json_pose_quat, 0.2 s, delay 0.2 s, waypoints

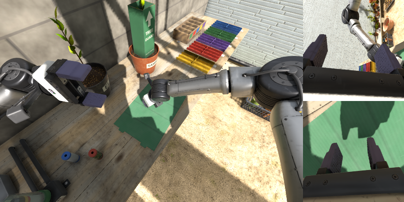R 576 -15 51, 35 23 -91, 55 -84 0, 50. L 419 128 353, -26 -97 0, 0 0 -100, 94. Base. Head -3 57. Camera 230 -4 579, 54 -3 -84, -5 -100 0
{"right": {"position": [0.576, -0.015, 0.051], "rotation": [0.062, -0.936, -0.278, -0.206], "gripper": 0.050}, "left": {"position": [0.419, 0.128, 0.353], "rotation": [0.092, -0.092, -0.701, 0.701], "gripper": 0.094}, "base": [0.000, 0.000, 0.000], "head": [-0.053, 0.994]}

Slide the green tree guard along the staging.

{"right": {"position": [0.578, -0.015, 0.019], "rotation": [0.062, -0.936, -0.278, -0.207]}, "left": {"position": [0.418, 0.127, 0.352], "rotation": [0.093, -0.091, -0.703, 0.699]}, "base": [0.000, 0.000, -0.001], "head": [-0.067, 0.990]}
